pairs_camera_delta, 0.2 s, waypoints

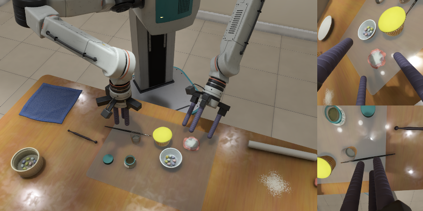R -127 52 927, -5 71 71, -92 25 -31, 25. L 129 83 919, -41 91 6, -57 -31 76, 101. Camera 815, 1 -65 -76

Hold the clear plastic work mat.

R: position x=+0 y=+11 z=+17 rotation rx=+3.9 ry=+6.8 rz=+3.9 | L: position x=-1 y=+0 z=+0 rotation rx=+0.1 ry=-0.8 rz=+0.1
